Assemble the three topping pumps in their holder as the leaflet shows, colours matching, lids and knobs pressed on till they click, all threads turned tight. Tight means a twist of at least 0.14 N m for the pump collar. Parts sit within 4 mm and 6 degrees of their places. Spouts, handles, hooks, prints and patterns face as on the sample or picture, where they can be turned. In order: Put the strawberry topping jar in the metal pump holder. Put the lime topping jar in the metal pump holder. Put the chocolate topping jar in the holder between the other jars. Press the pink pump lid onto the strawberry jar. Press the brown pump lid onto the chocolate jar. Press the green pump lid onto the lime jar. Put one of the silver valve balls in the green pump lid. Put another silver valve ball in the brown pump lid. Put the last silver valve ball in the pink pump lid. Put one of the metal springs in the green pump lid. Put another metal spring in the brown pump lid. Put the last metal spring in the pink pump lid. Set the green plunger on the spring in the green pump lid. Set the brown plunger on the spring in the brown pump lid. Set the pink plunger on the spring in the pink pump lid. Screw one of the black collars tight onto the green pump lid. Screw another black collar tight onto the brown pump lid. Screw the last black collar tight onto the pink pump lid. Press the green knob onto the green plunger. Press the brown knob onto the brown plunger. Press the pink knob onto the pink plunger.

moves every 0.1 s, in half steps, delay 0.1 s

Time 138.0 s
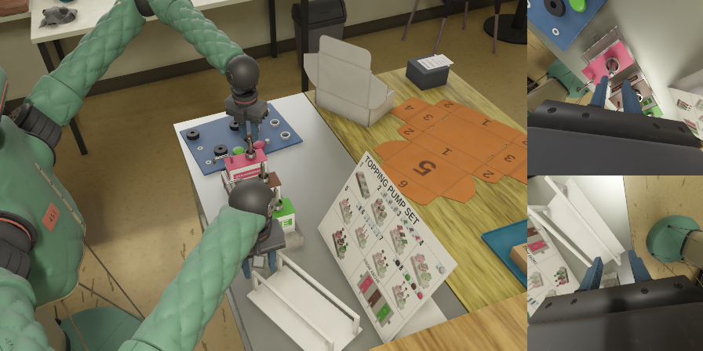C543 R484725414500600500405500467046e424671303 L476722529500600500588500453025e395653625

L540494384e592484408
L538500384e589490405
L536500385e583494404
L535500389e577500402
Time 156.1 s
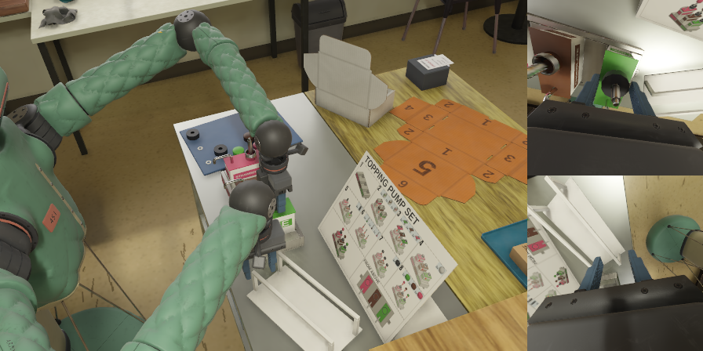C543 R484725414500600500406500467046e424671303 L494739480500600500546501411053e433665589

L498496501501384498500e500476484
L498498501498386499500
L497496503500386500489e498474483
L497496503500416500500
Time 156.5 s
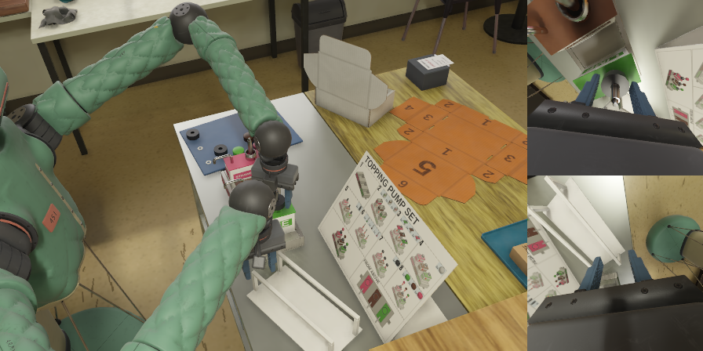C543 R484725414500600500405500467046e424671303 L494739480500600500594500466053e432658587

L498496501500460500500
L498498501
hold
hold
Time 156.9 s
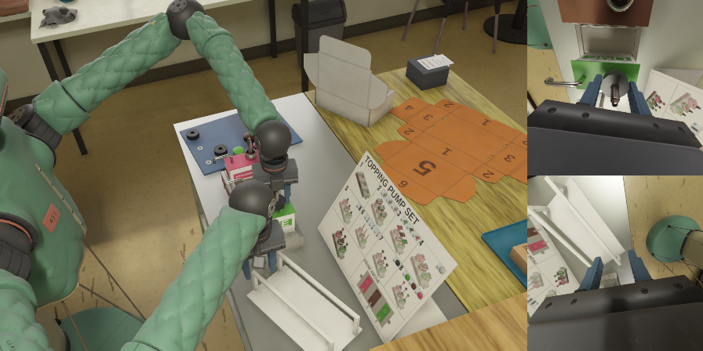C543 R484725414500600500405500467046e424671303 L494739480500600500599500514045e431655586

L498498501500548500497
L498498501500596500500e515538504
L498498501498614499500
L498500501498614499500e516544502
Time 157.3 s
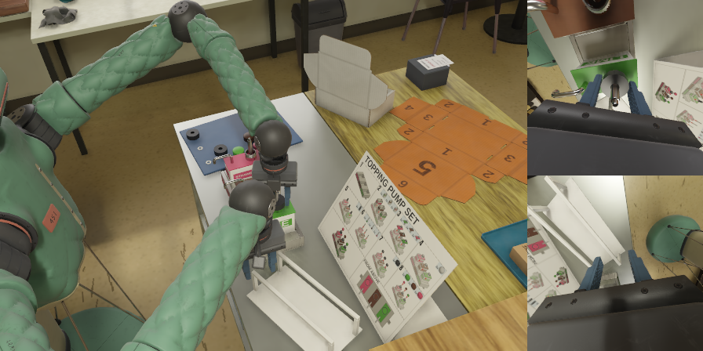C543 R484725414500600500405500467046e424671303 L494739480500600500598500480045e432658587

L498500501500614500500
L498500501500610500500e515540500
L498500501500610500500
L498500501500610500500e513536499
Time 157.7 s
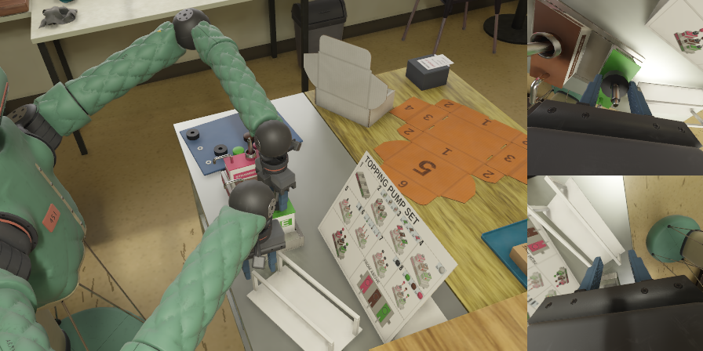C543 R484725414500600500405500467046e424671303 L494739480500600500551500414045e433665589

L496500501500610500500
L496500501500610500500e511532497
L498500501500612500500
L498500501500612500500e511532497
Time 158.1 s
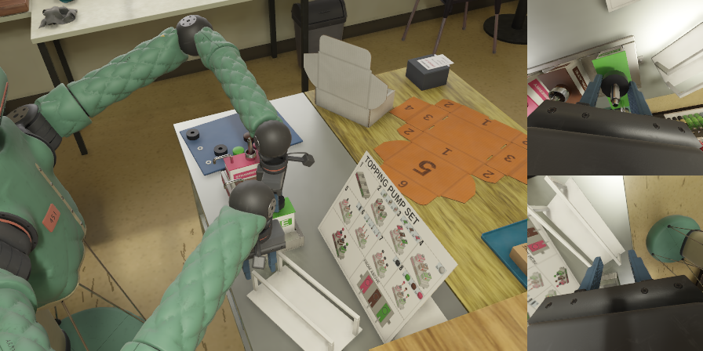C543 R484725414500600500405500467046e424671303 L494739480500600500473500404045e434670591

L498500501500608500500
L498500501500610500500e509528498
L498500501500610500500
L498500501500610500500e509530496
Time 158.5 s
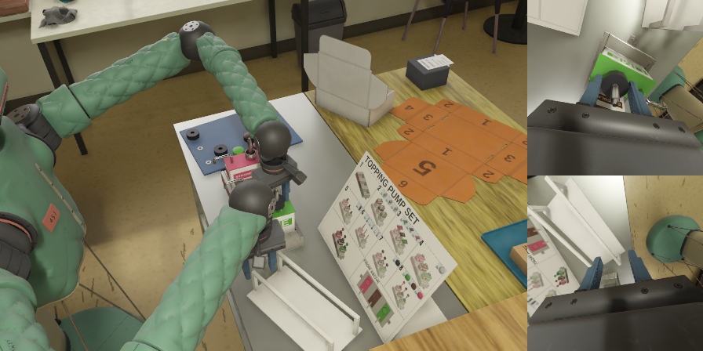C543 R484725414500600500405500467046e424671303 L494739480500600500416500446045e435675592

L498500501500610500500
L498500501500612500500e510528494
L498500501500610500500
L498500501500610500500e507524496
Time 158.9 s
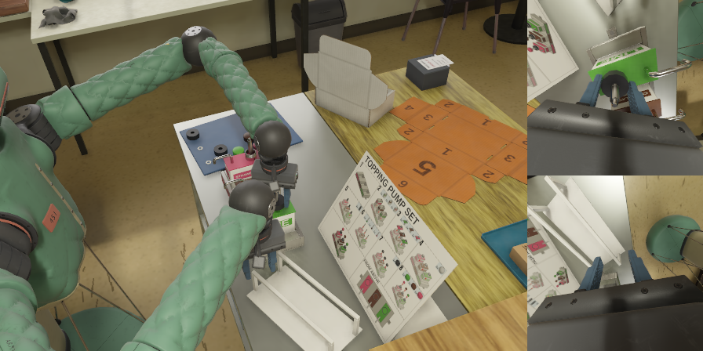C543 R484725414500600500406500467046e424671303 L494739480500600500406500533045e436680592

L498500501500610500500
L498500501500610500500e508524494
L498500501500612500500
L498500501500612500500e508522494
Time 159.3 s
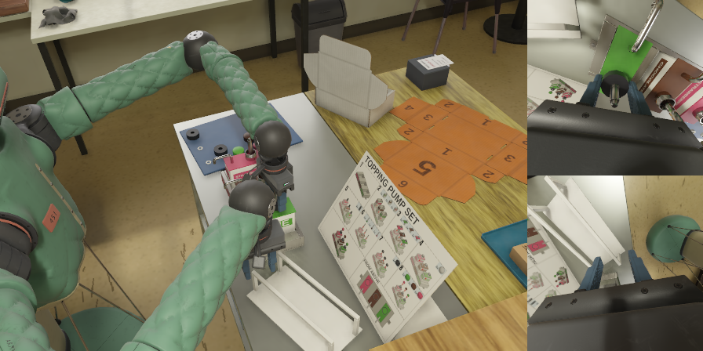C543 R484725414500600500406500467046e424671303 L494739480500600500450500587045e436684592

L498502501500608500500
L498502501500612500500e508522492
L498502501500610500500
L498502501500612500510e506518493
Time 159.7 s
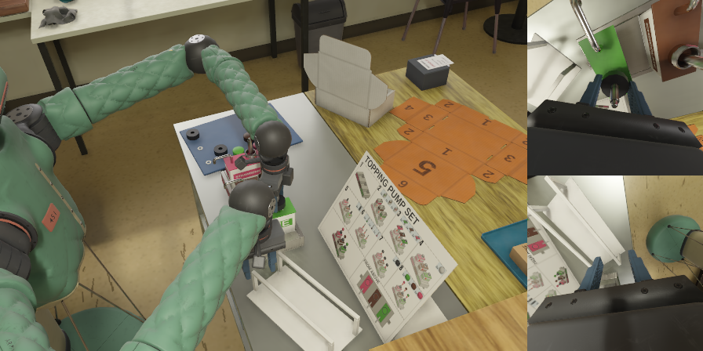C543 R484725414500600500405500467046e424671303 L494739480500600500538500592045e437687593

L498502501500582500508
L498502499500538500500
L498496499
hold
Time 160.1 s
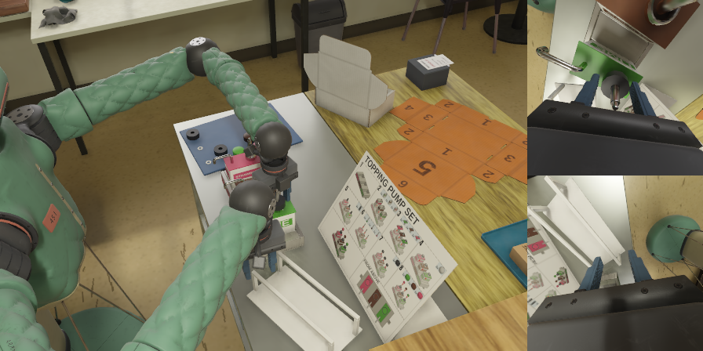C543 R484725414500600500405500467046e424671303 L494740480500600500582500557055e437689592

hold
hold
L498498501500492500500
L498498501500456500500
